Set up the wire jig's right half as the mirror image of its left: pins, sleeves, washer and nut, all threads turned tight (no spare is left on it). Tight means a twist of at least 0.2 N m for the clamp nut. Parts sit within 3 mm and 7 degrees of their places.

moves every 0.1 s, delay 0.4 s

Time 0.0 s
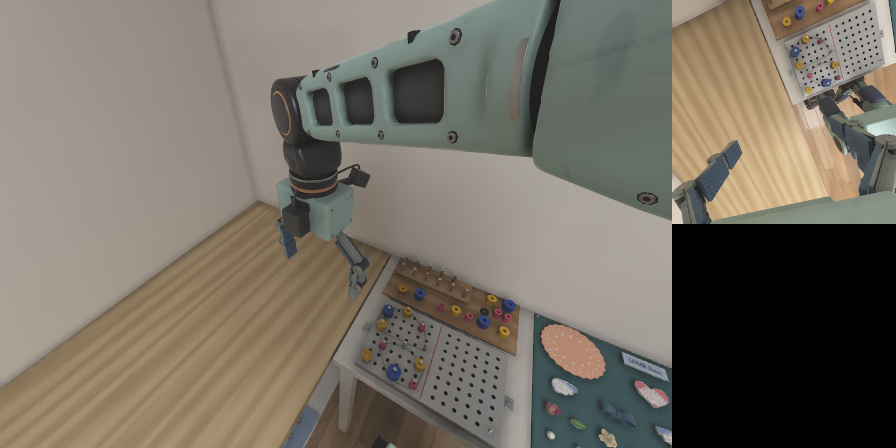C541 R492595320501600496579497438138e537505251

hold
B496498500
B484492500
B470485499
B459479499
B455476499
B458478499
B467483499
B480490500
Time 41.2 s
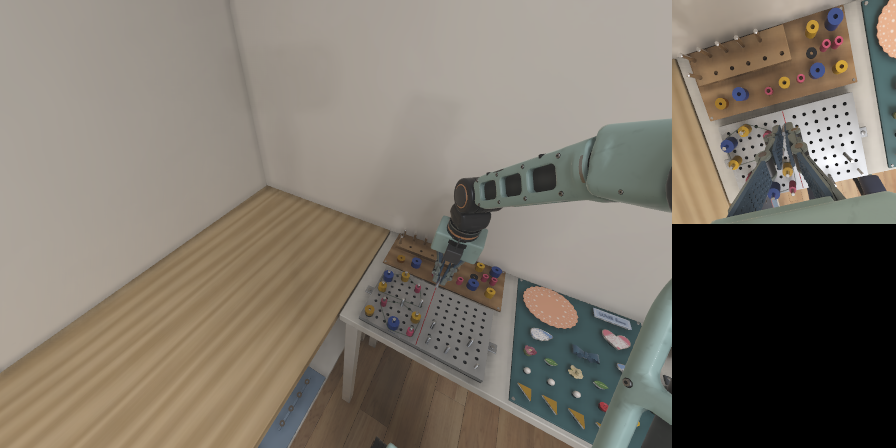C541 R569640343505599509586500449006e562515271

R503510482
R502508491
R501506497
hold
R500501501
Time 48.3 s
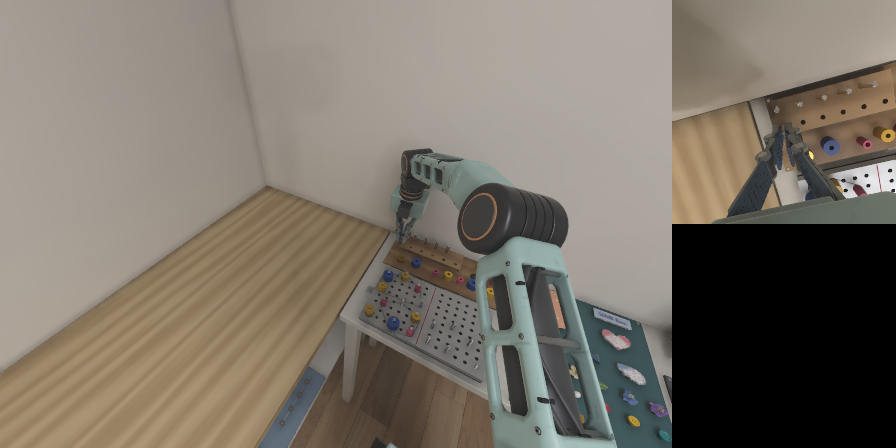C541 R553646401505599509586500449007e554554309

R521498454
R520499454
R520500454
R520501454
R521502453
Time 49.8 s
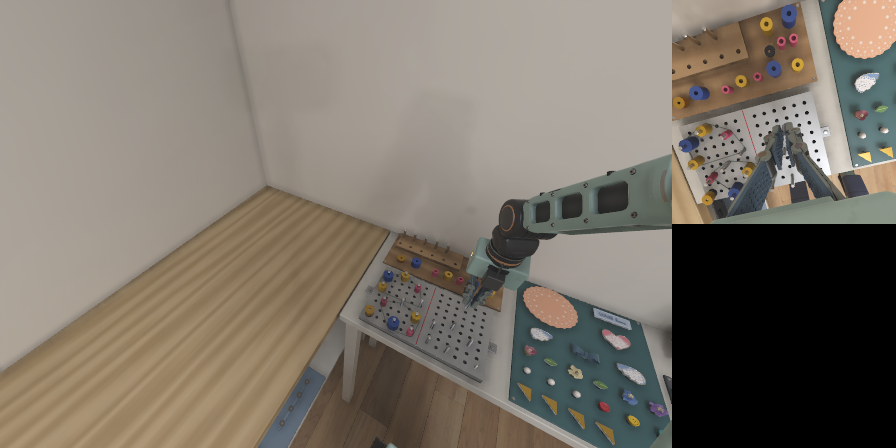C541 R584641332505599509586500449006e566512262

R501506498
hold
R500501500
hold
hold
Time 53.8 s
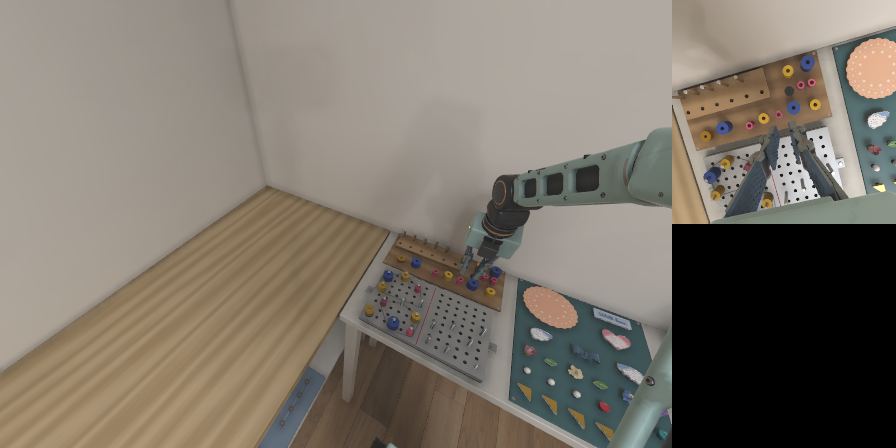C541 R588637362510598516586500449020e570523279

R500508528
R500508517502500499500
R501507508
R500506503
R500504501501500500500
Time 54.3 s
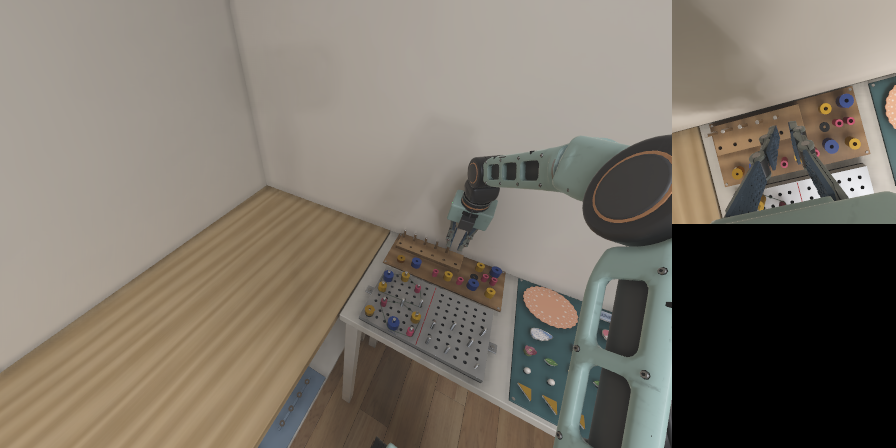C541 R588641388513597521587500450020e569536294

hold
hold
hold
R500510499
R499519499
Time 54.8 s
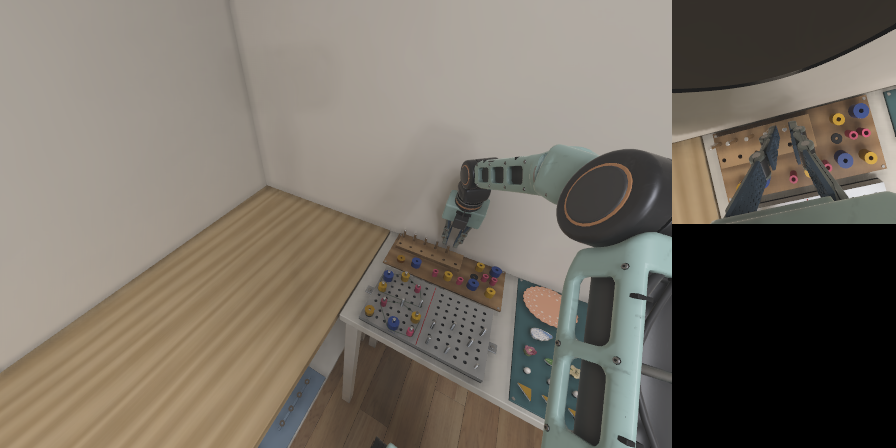C541 R588643390513596523586500450020e569538296

R499519499
R500510500
hold
R500501500
R500500500500500500480
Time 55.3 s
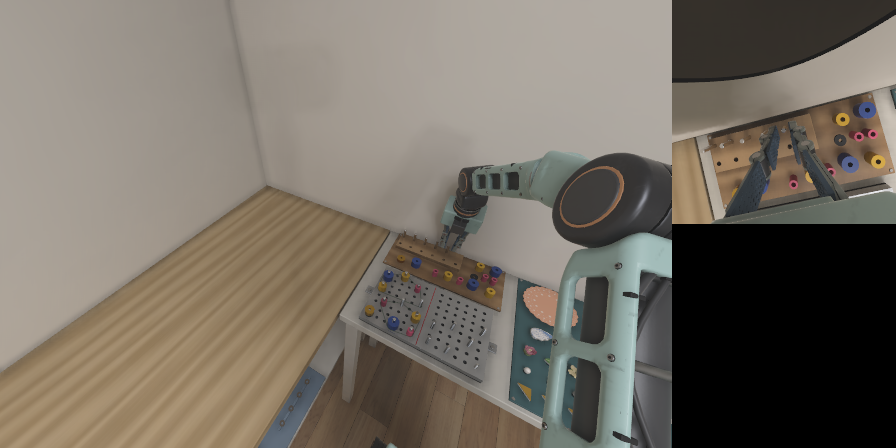C541 R588650390513596523586500450020e569540297

hold
hold
hold
hold
hold
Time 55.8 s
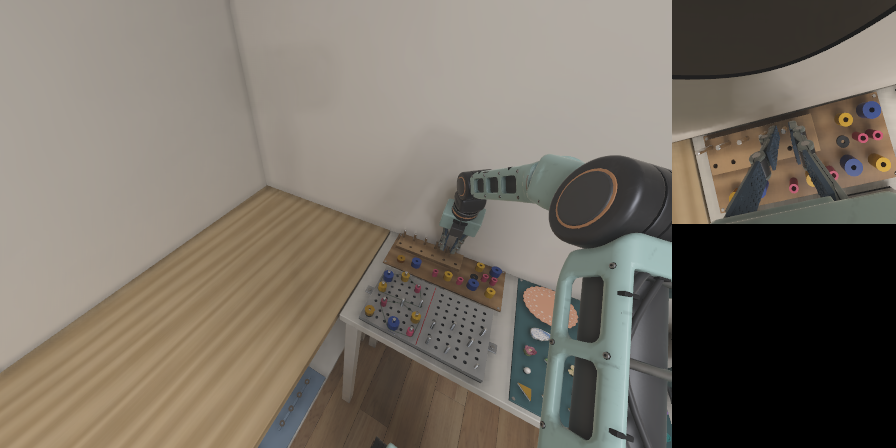C541 R588650390513596523586500450012e569541297

hold
hold
R500486500
R499472497
R491470481
R483480463
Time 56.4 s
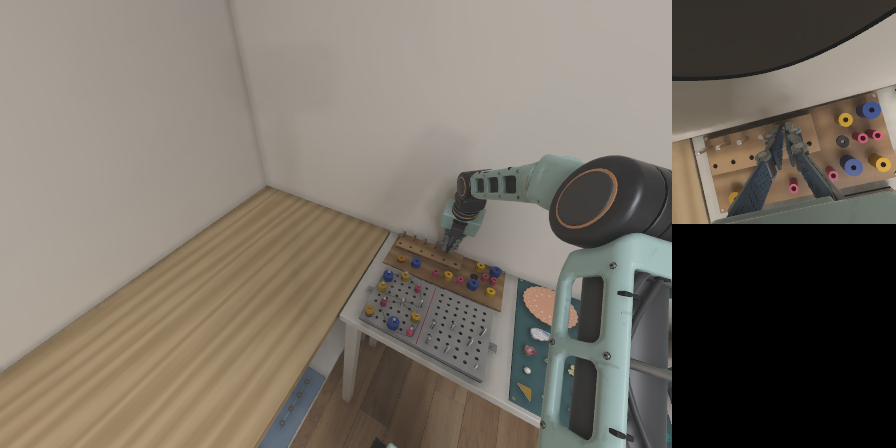C541 R588650390513596523586500450006e569541297

R479489453
R479495450
R478500449
R478502449e488476469
R477505448e487479470
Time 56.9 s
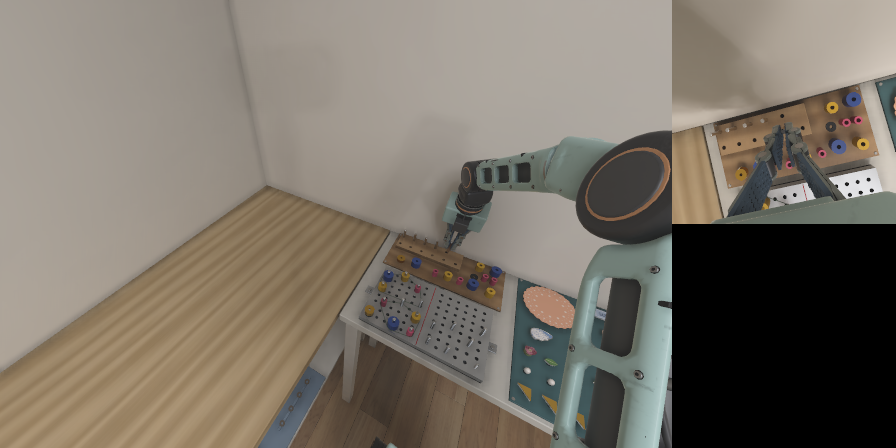C541 R583639379514596524586500450006e565526285

R478507450e486482473
R480509456
R484510463
R489511473
R493510484
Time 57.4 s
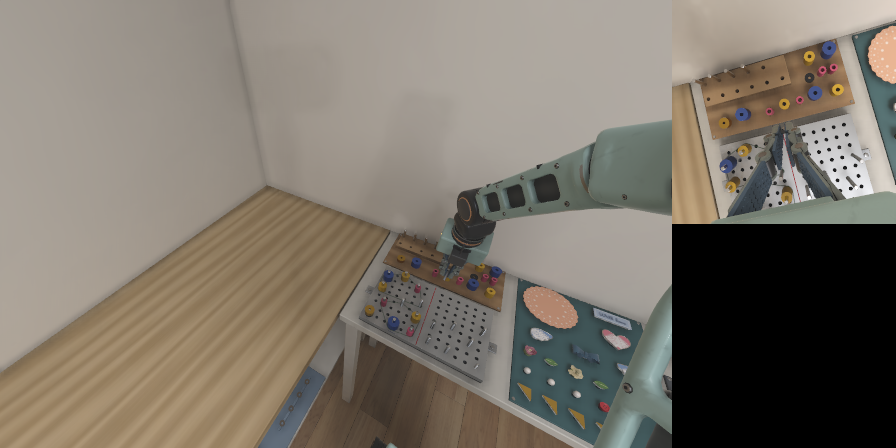C541 R571640351514596524586500449006e557513268

R497509492
R499506497
R499504499
hold
hold
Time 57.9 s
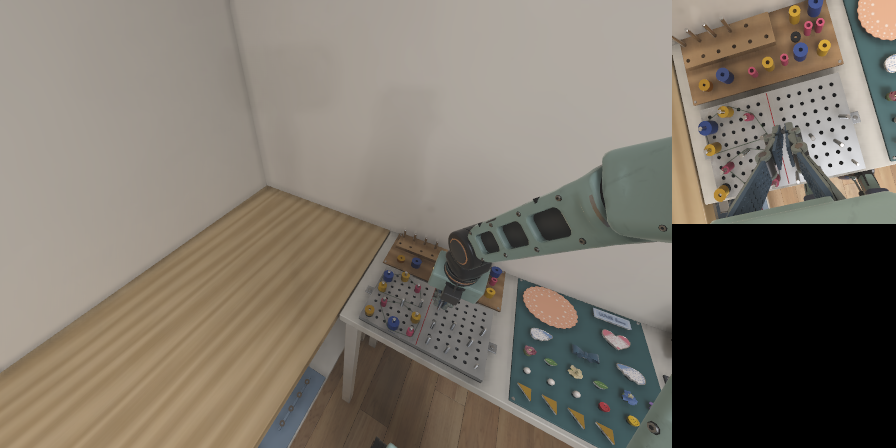C541 R565645336513596523586500449006e553510264

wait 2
R500501501
R500502500
R500504500
R500505500
R500506500
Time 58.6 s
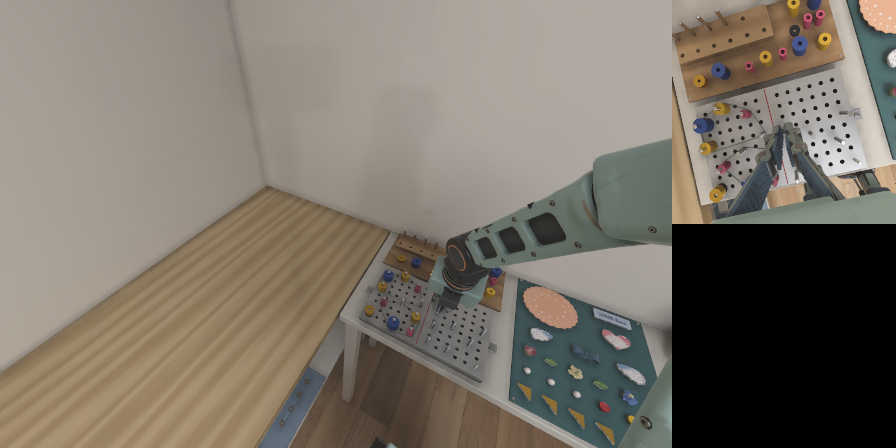C541 R564647336513596523586500450006e553510265

R500506500
R500506500
R500505500
R500503500
R500501500
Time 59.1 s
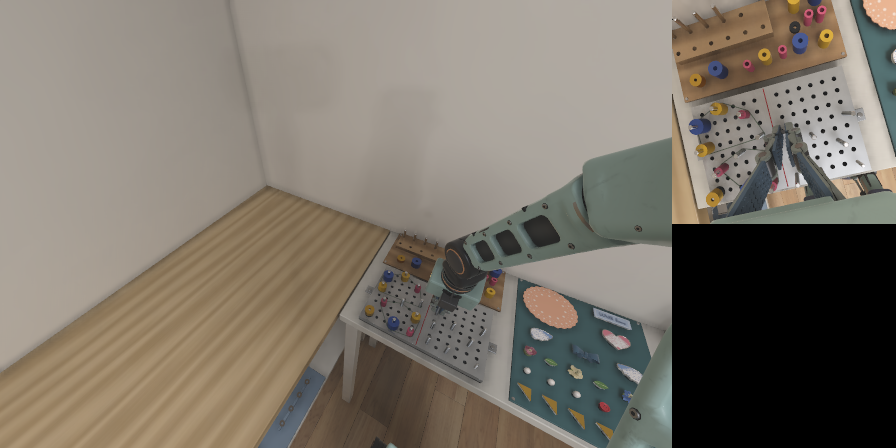C541 R564649335513596523586500450006e553511267

hold
hold
R500500500500500500513
hold
hold
hold
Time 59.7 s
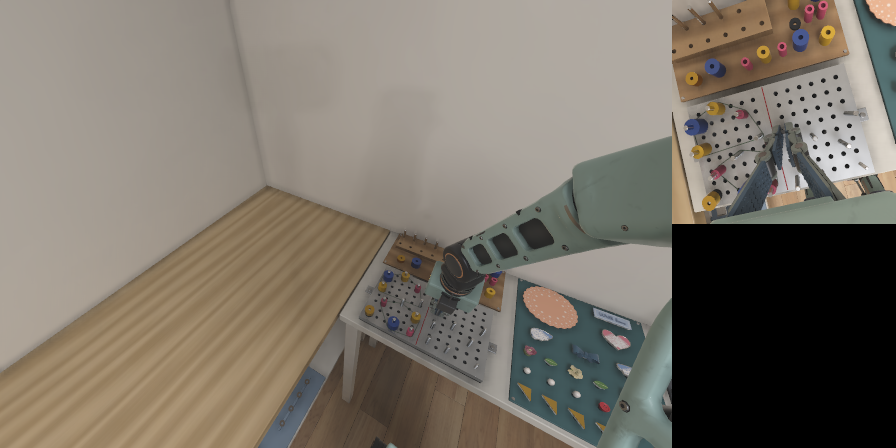C541 R564651335513596523586500449006e553512268

hold
hold
R500488500
R501475503
R504471515
R508478529
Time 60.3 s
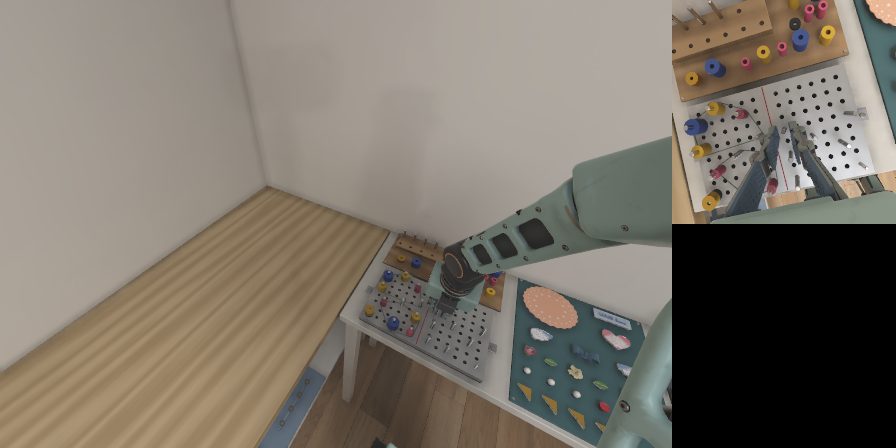C541 R564650335513596523586500450020e553512268

R511486541
R512491546
R513495546
R513497547
R513500547
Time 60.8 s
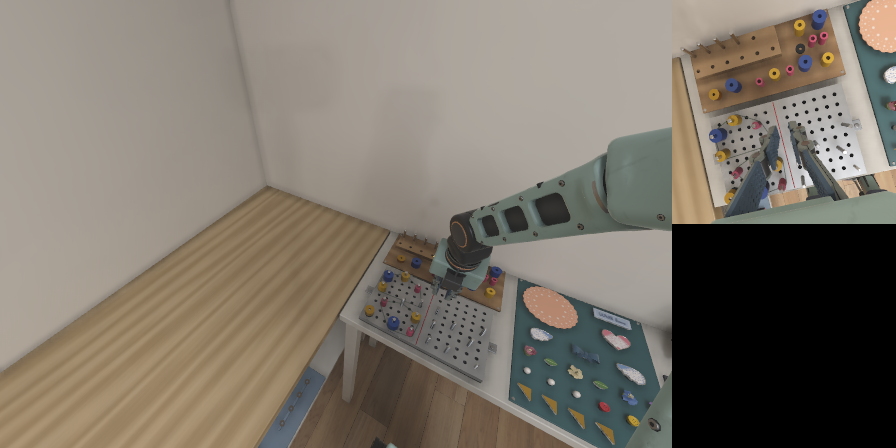C541 R567639347513596523586500449020e555512267

R513501547
R513502547
R512504546
R511506541
R510507535
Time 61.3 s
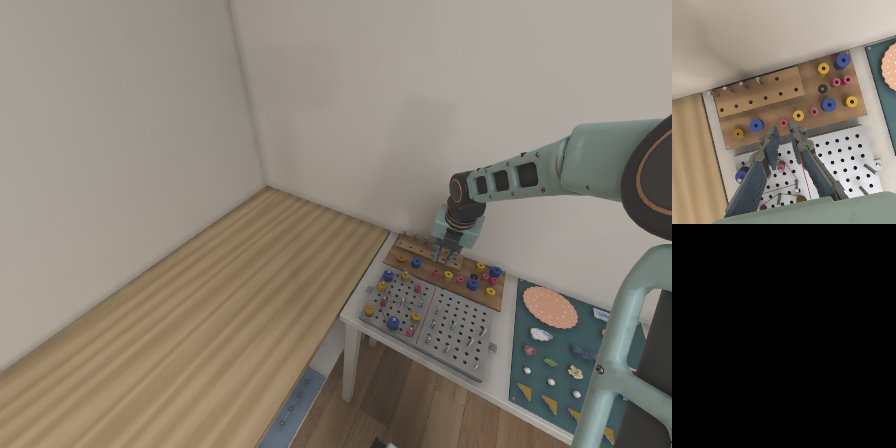C541 R575638375513597522586500449020e561523283

R507508525
R504509515e505514510
R502507507
R501505502
hold
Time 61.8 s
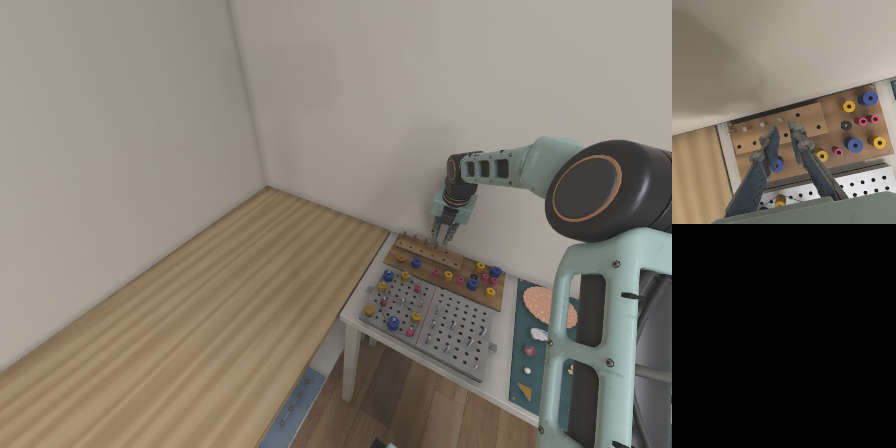C541 R580641392513597522586500449020e565538297

hold
R500500500
hold
hold
R500511500
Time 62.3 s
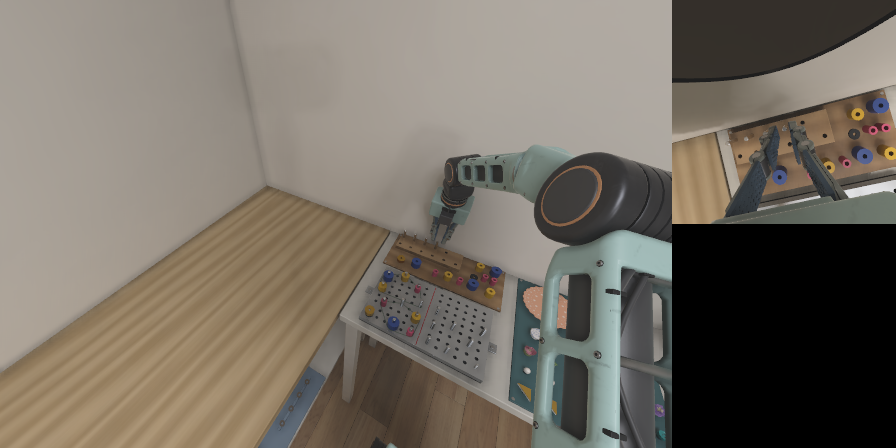C541 R580644394513596523586500449020e566540298

R500520500
R500519500
R499509500
hold
R500501500
hold
R501500500500500500480
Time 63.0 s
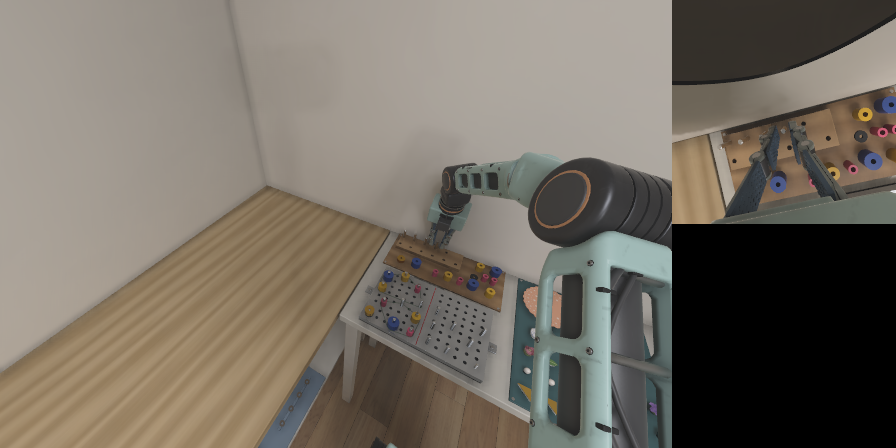C541 R580650394513596523586500450020e566543300

hold
R500500500
hold
hold
hold
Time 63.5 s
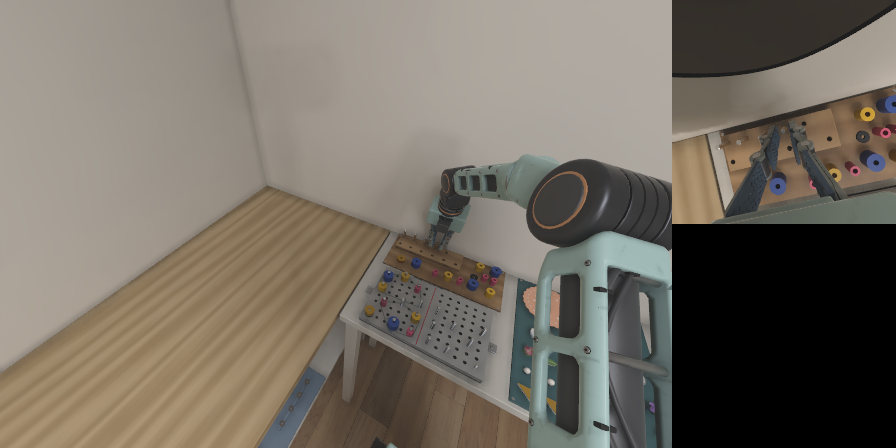C541 R580651394513596523586500450011e566543300

hold
hold
R500486500
R501474497
R504472482
R507479466
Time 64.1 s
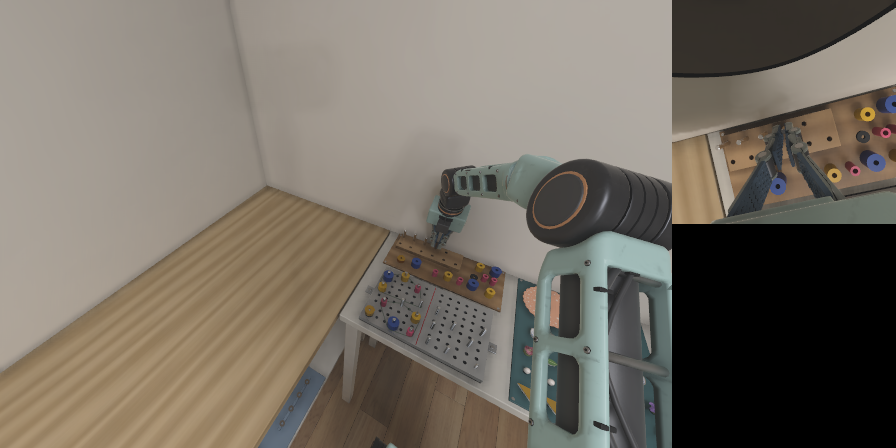C541 R580651394513596523586500450006e566543300

R509487456
R510494452
R510499450
R510500449
R511502450
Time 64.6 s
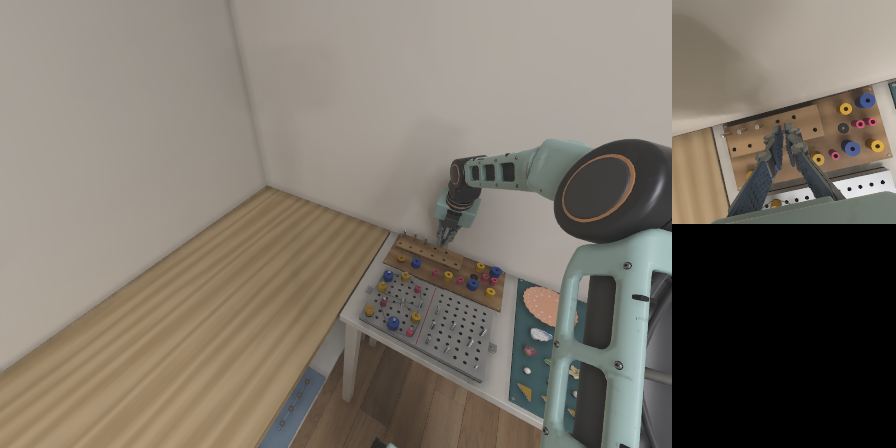C541 R583639382514596524586500450006e566530289

R511504450
R511505451
R510507451
R509508457
R508510463
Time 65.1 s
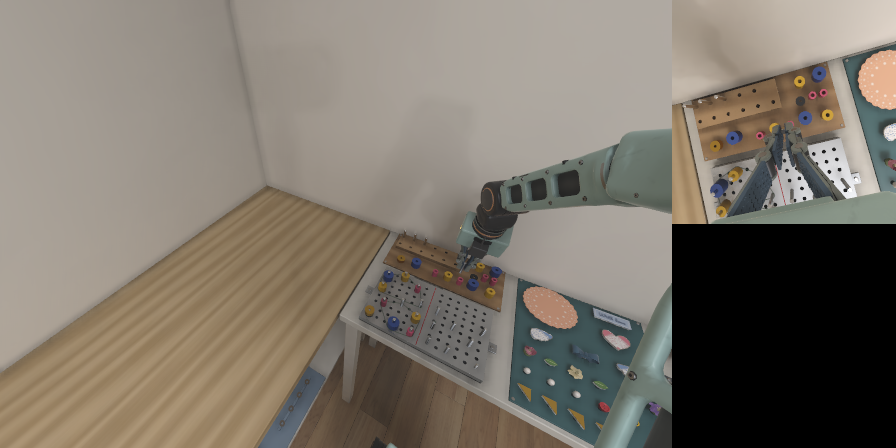C541 R589640354513596524586500450006e566517271

R506510474
R504509484
R502508493
R501506497
R500503500
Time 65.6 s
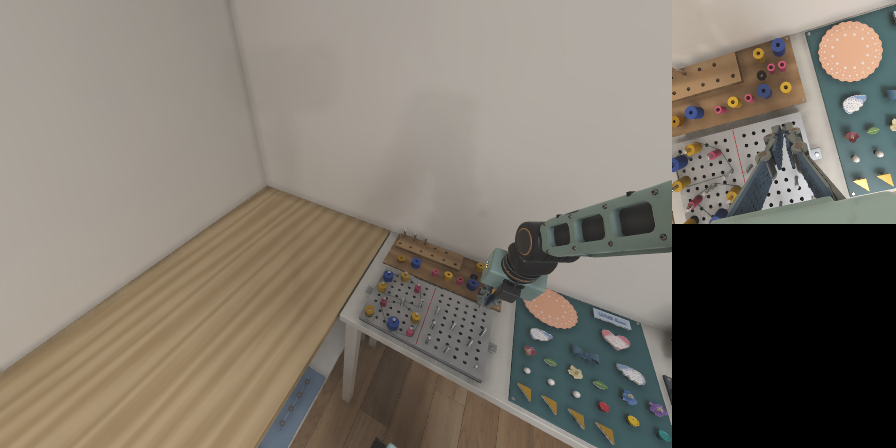C541 R593644333513596523586501450006e566512261

hold
hold
R500500500
hold
hold
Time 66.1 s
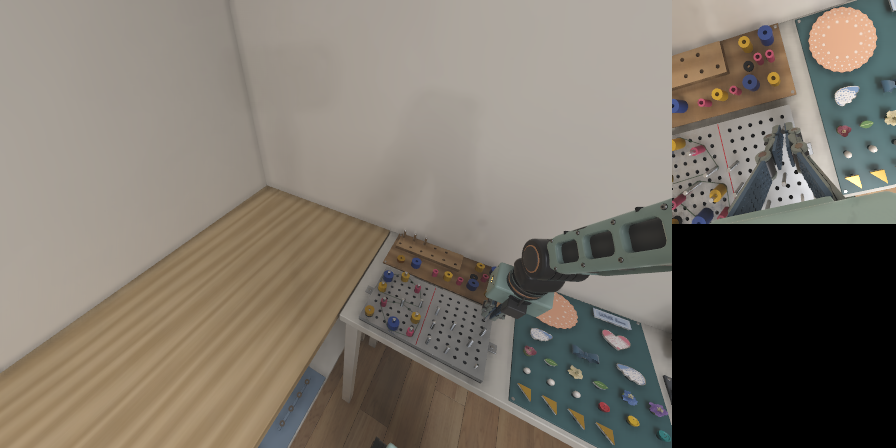C541 R594647331513596523586500449006e567512261

hold
R500501500
R500502500
R500504500
R500506500
R500506500
R500506500
R500505500
R500505500
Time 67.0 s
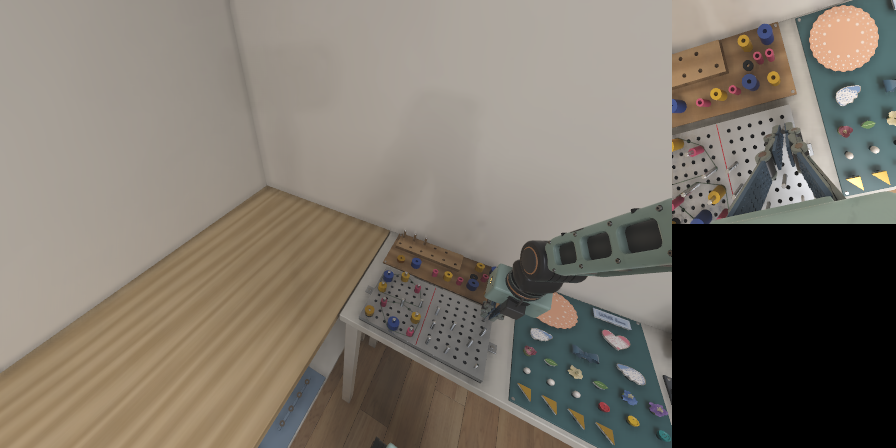C541 R594648331513596523586500450006e567513263

R500503500
hold
hold
R500500500500500500513
hold
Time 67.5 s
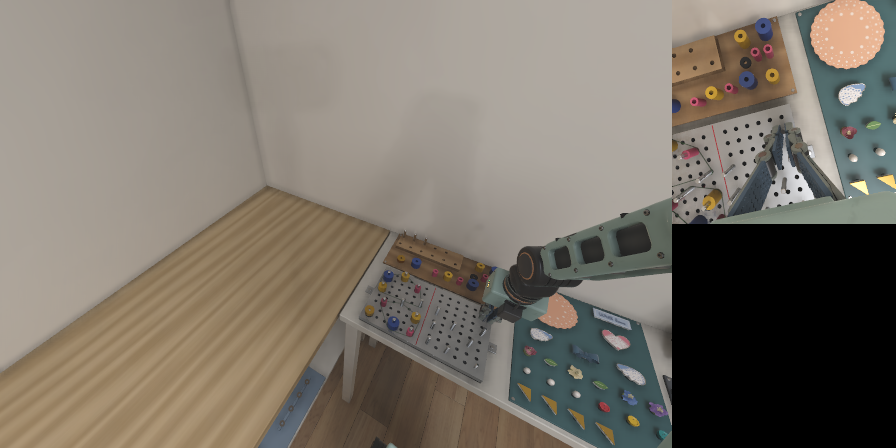C541 R594651331513596523586500450006e568514264

hold
hold
hold
hold
hold
hold
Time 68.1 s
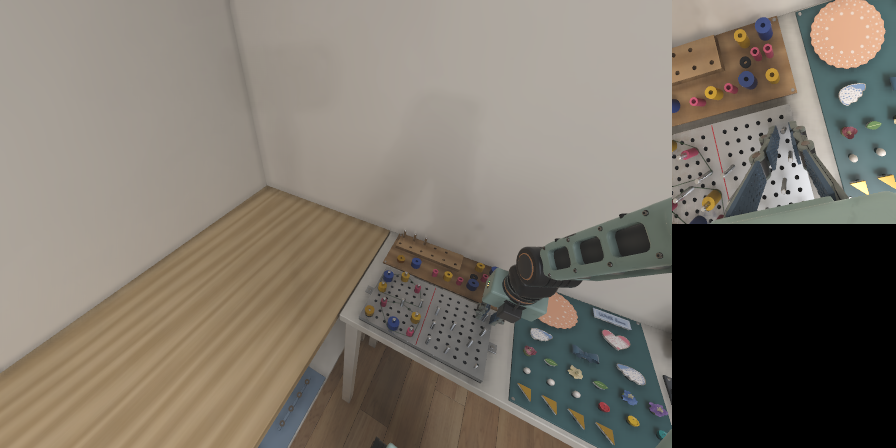C541 R594651331513596523586500450020e568514265

R500486500
R499473503
R494471520
R488478538e498503508
R484487549e501510521
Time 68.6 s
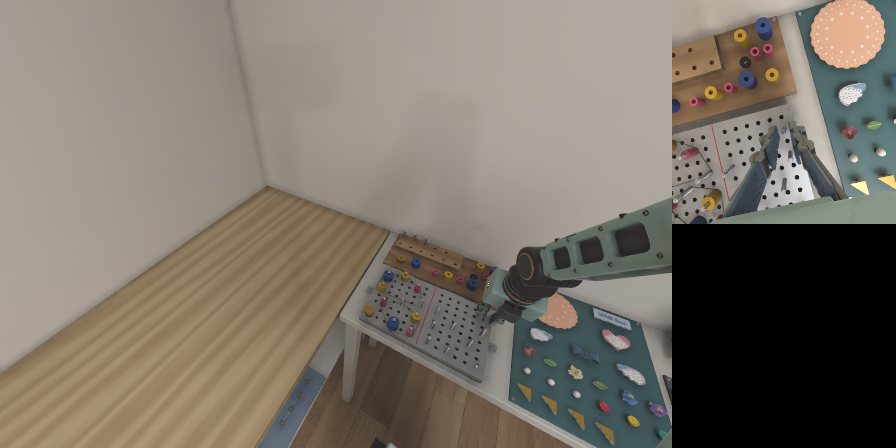C541 R593649331513597523586500450020e567513263

R484492552
R483496553
R484498552
R483499553
R483501553
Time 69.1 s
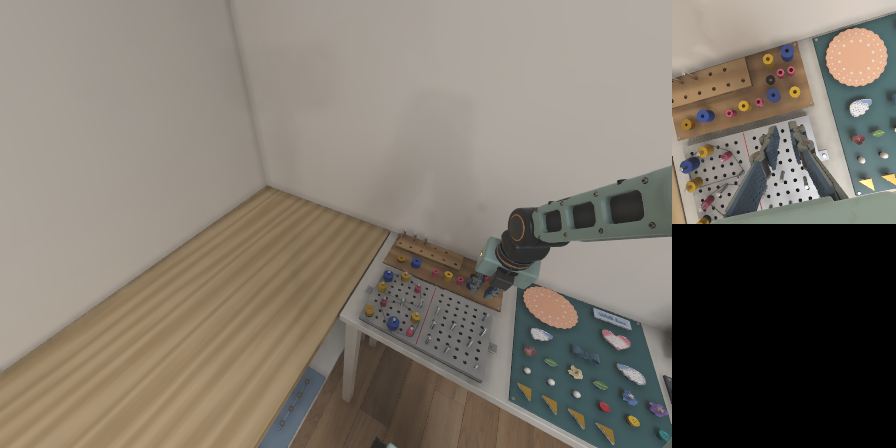C541 R588638348513597522586500450020e566515269

R484502552
R484503552
R486505547
R488507540
R492508528
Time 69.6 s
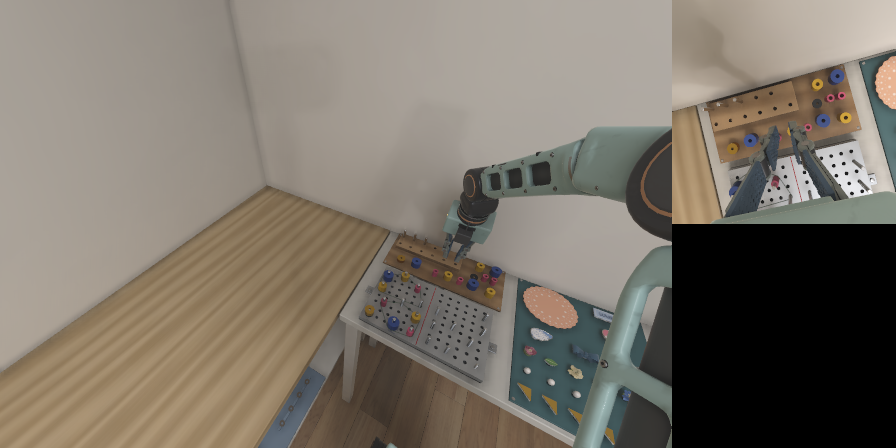C541 R579638377513597522586500449020e564528288

R495508518
R498507509
R499506503
hold
R500501500
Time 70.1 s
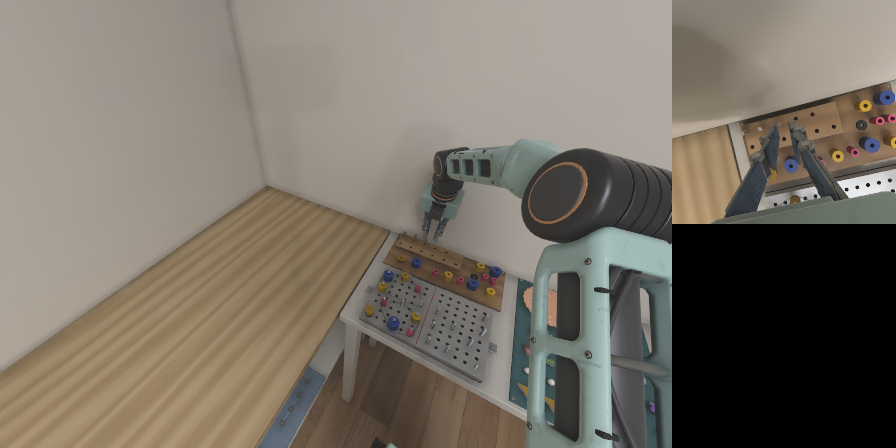C541 R573641397513597522586500449020e561542301

hold
hold
R500511500
R500520500
R500519500
R500509500
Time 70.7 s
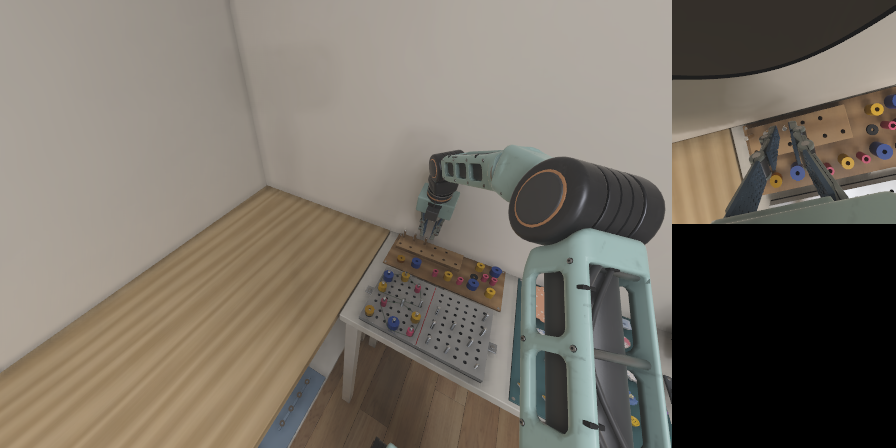C541 R573643399513596523586500449020e561543302

R500504500
hold
hold
R500499500500500500480
hold
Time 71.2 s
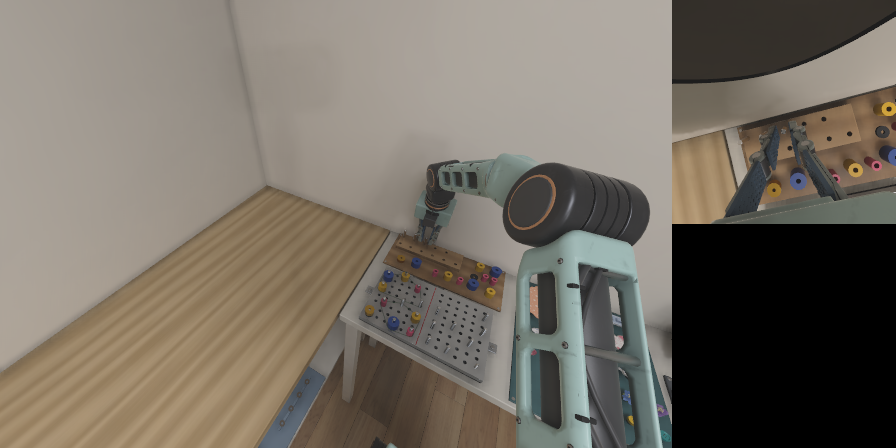C541 R573650399513596523586500450020e561546304

hold
hold
hold
hold
hold
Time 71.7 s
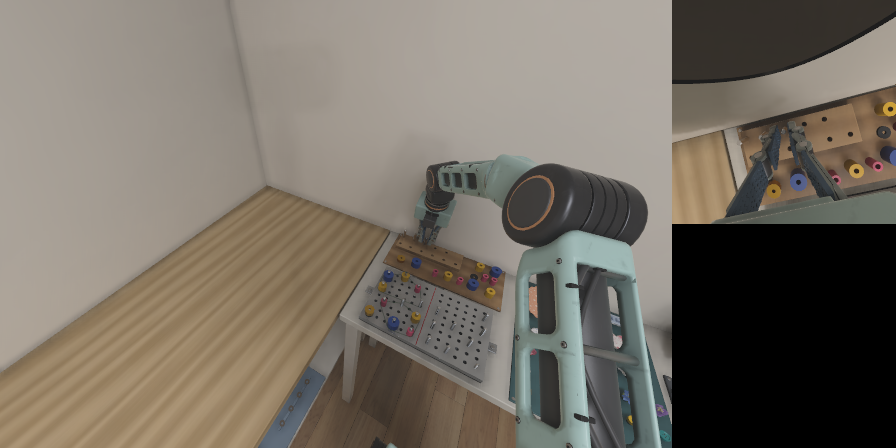C541 R573650399513596523586500450007e561546304

hold
R500486500
R500473496
R501471480
R502479462e505463470
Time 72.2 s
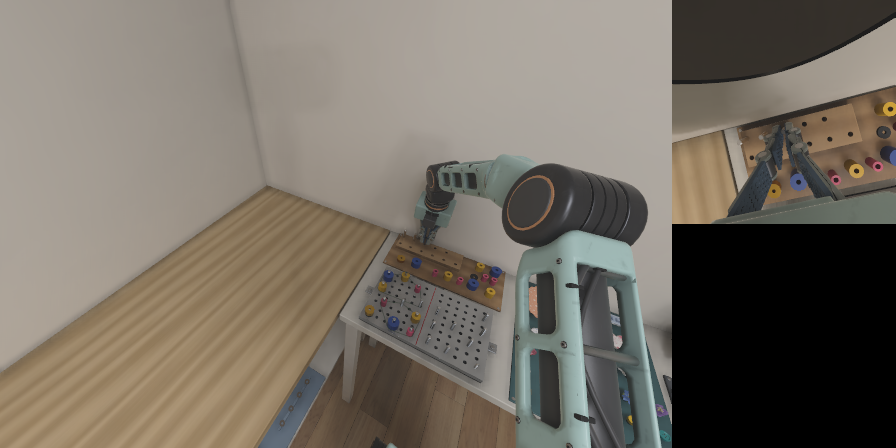C541 R573650399513596523586500450006e561546303

R502487451e505462464
R502495448
R502501446
R502502446
R502505446
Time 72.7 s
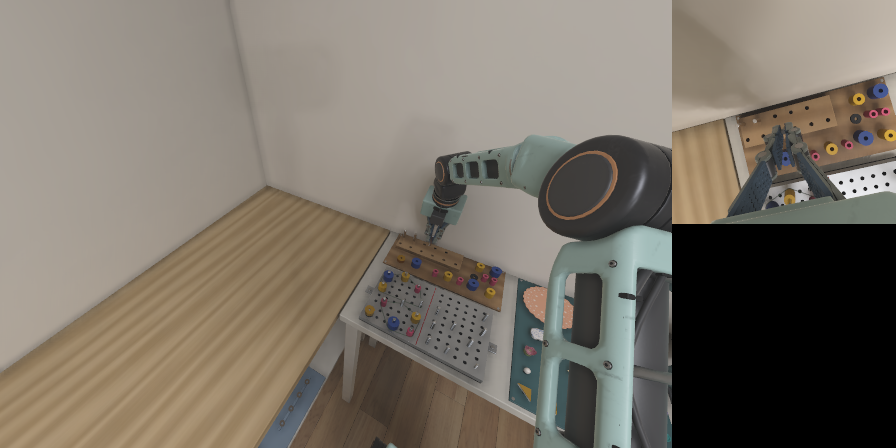C541 R573639385514596524586500450006e562530291

R502507448
R502509454
R502510461
R501511472
R500510483
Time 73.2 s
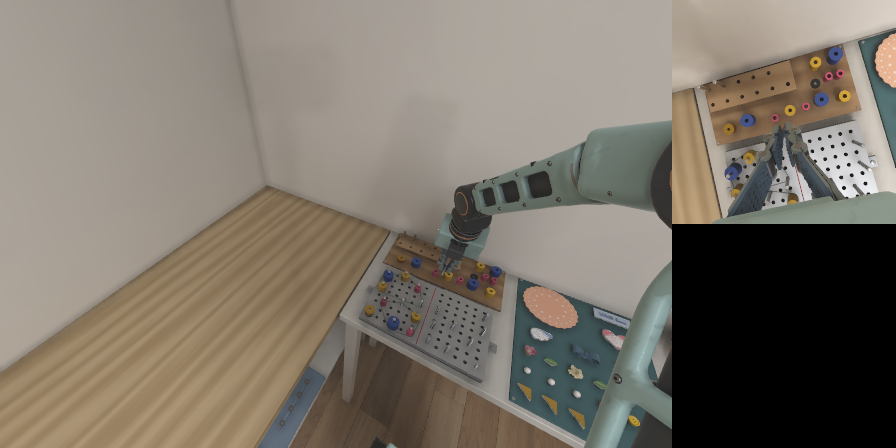C541 R574641353513596524586500450006e560516273

R500508492
R500506497
R500504499
R500502500
hold
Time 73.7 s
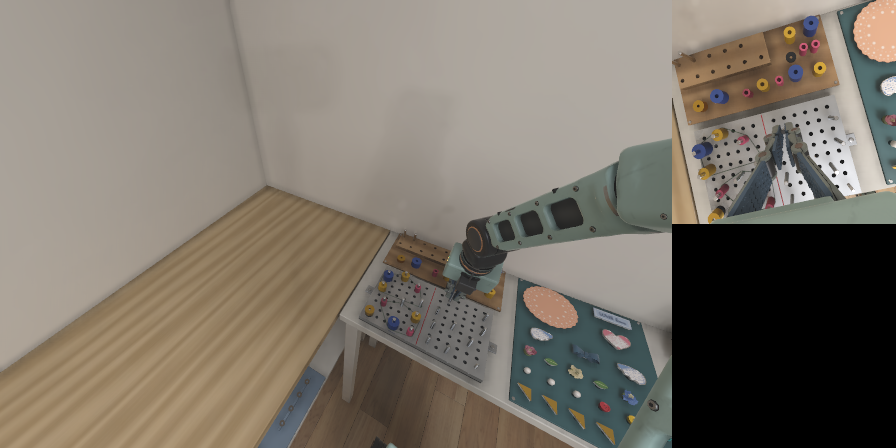C541 R575645342513596523586500449006e559513268

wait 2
R500500501
R500501501
R500503500
R500505500
R500506500
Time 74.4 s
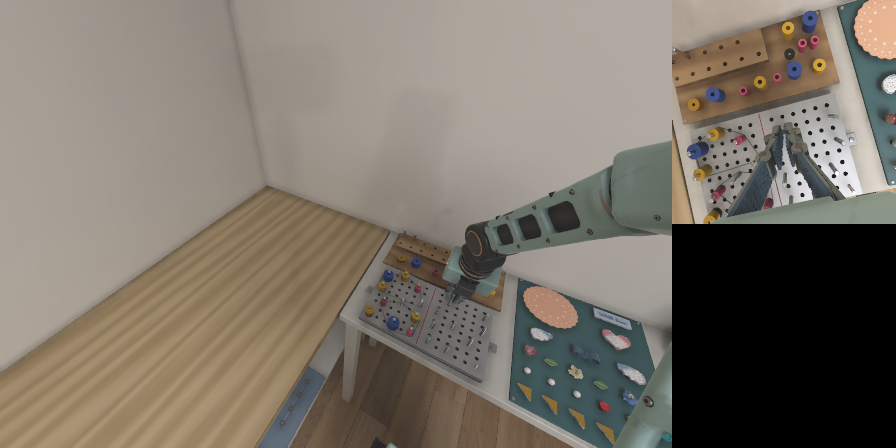C541 R575647342513596523586500450006e559513268

R500506500
R500506500
R500506500
R500504500
hold
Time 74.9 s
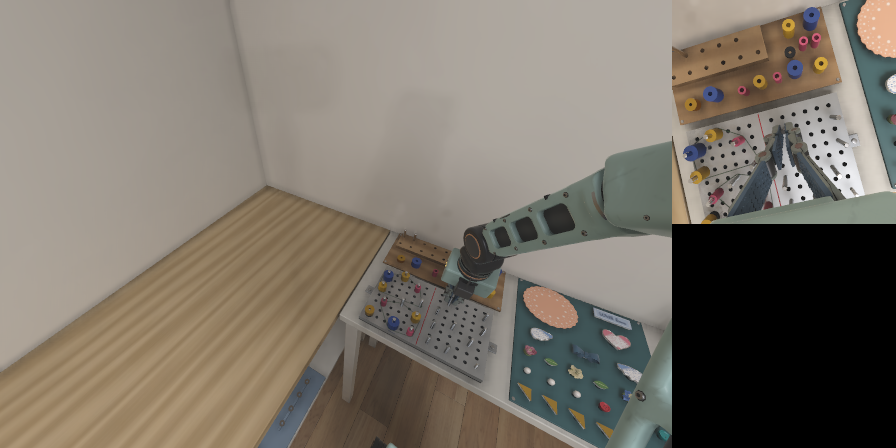C541 R575649342513596523586500450006e559514270

hold
R500500500500500500513
hold
hold
hold
hold
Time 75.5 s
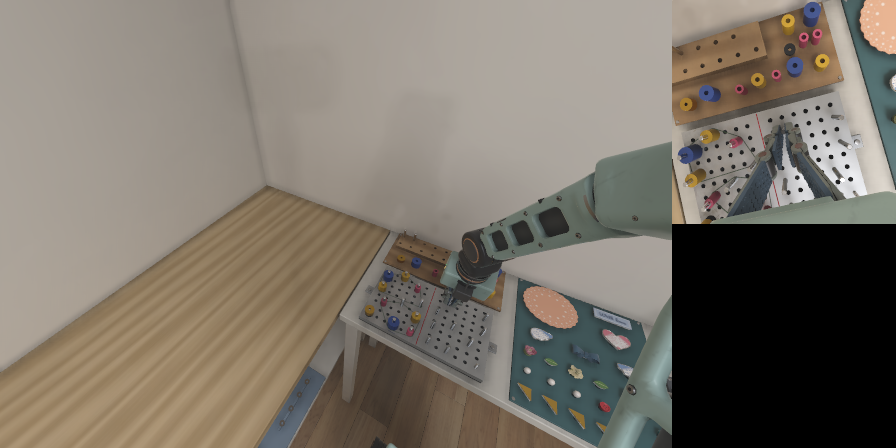C541 R575651342513596523586500450007e559515272

hold
hold
R500487501
R499474504
R497468515
R495470530
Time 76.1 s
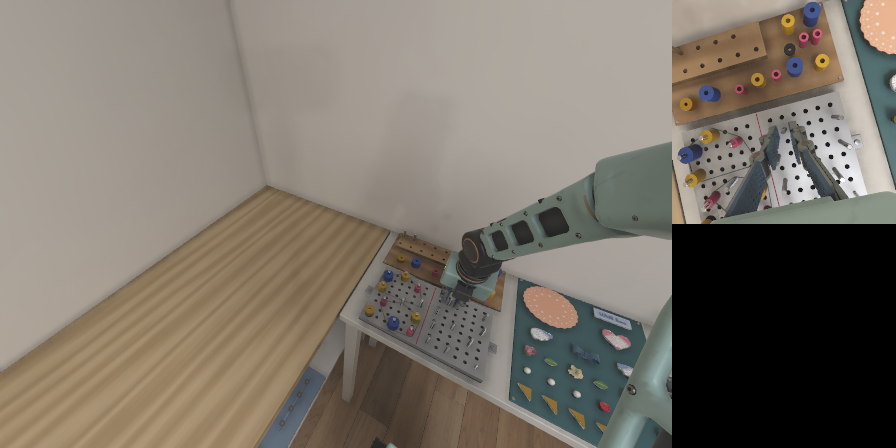C541 R575651342513596523586500450020e559515272

R494479541
R492487546
R492494548
R492497550
R492501550
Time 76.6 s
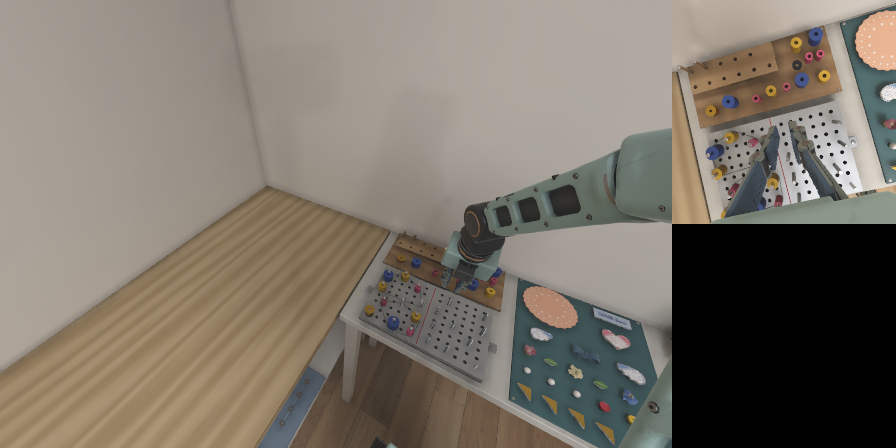C541 R573636354513596523586500449020e559514270

R492503549
R493506549
R493508549
R493510542
R494511535
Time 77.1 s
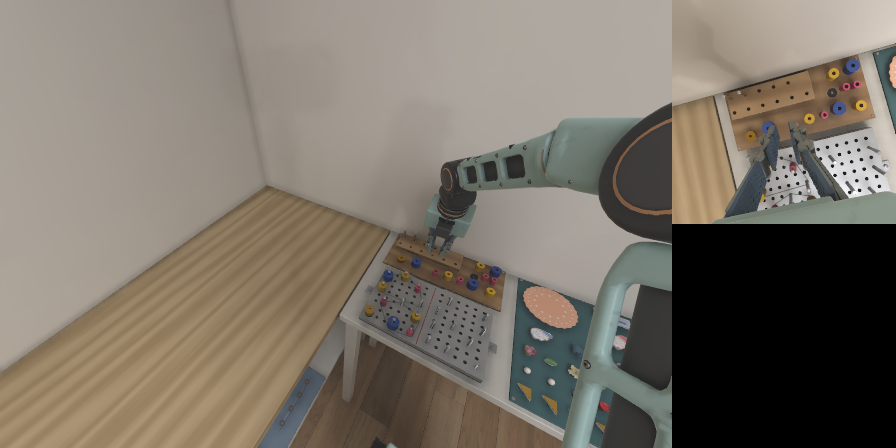C541 R569635378513597522586500449020e559526288

R496511526
R498511516
R499507507
R500505502
R500503501
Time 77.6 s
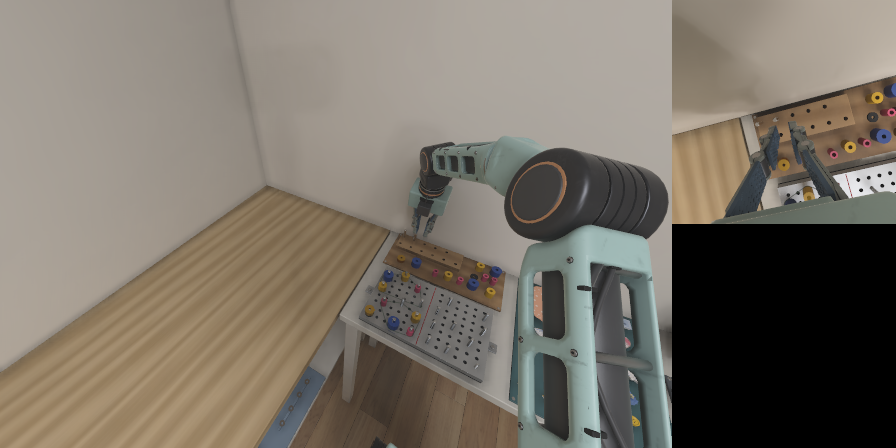C541 R565640401513597522586500449020e557544303

hold
R500500500
hold
hold
hold
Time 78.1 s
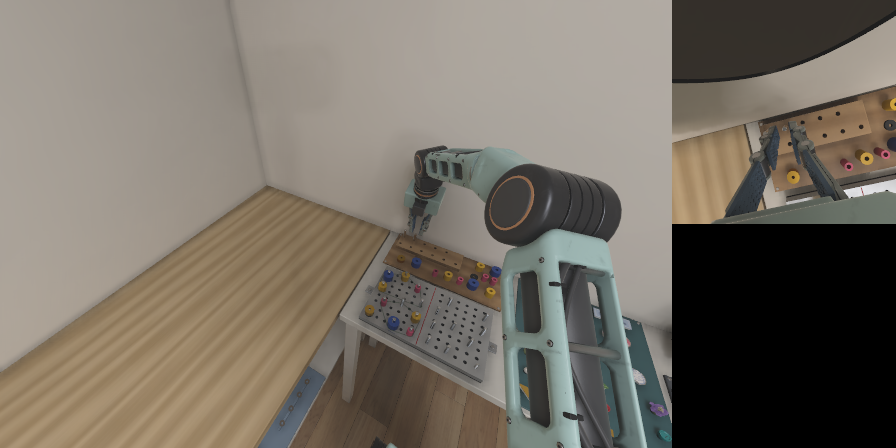C541 R565643404513596523586500450020e557547305

R500510500e504504502
R500519500
R500519500
R500510500
R500504500
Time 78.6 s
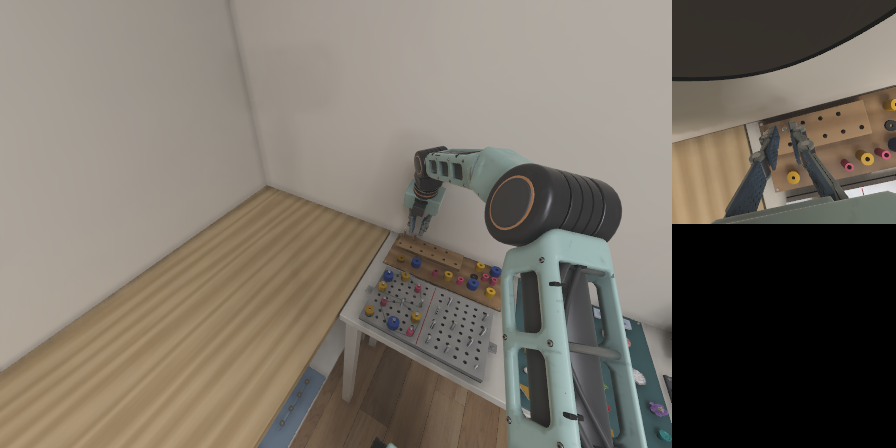C541 R565645404514596523586500450020e558547305

hold
hold
R499499500500500500480
hold
hold
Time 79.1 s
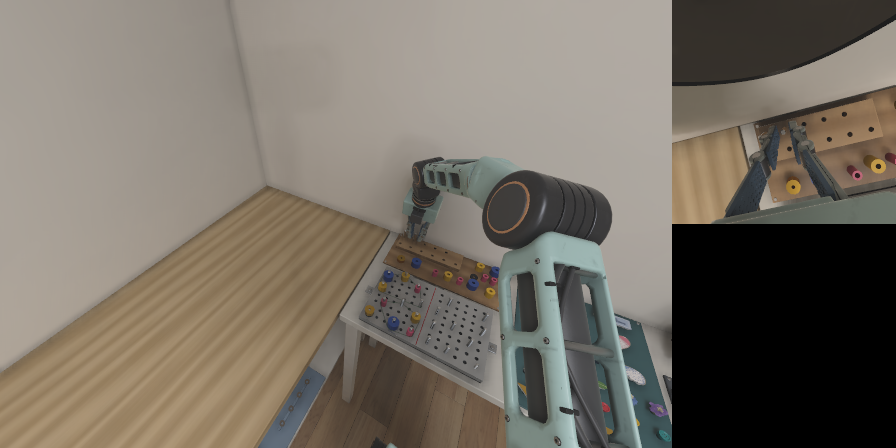C541 R565651404513596523586500450020e558550307

hold
hold
hold
hold
hold
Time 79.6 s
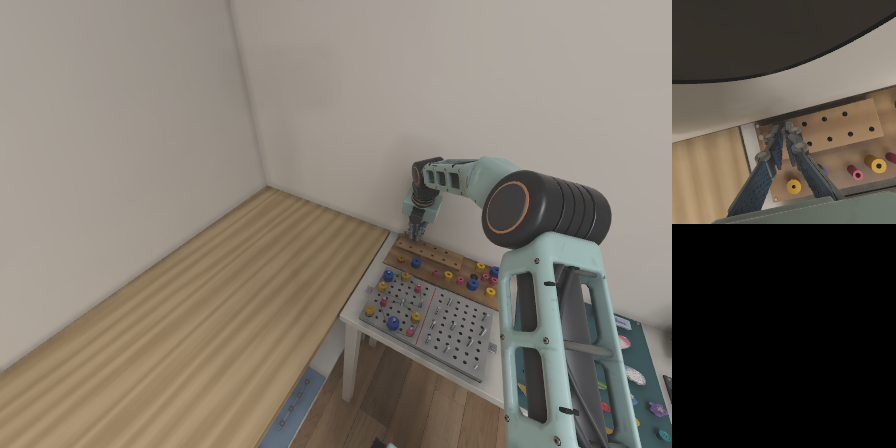C541 R565650404513596523586500450007e558549307

R500487499
R501474497
R506471482
R512479466
R517487456
R518493452
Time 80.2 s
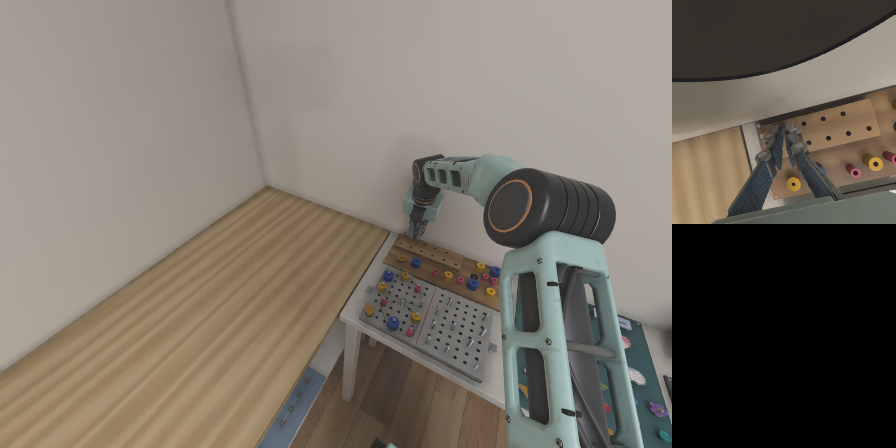C541 R565643402514596523586500450007e558546305

R517499452
R517501452
R517502451
R518503450
R518505452
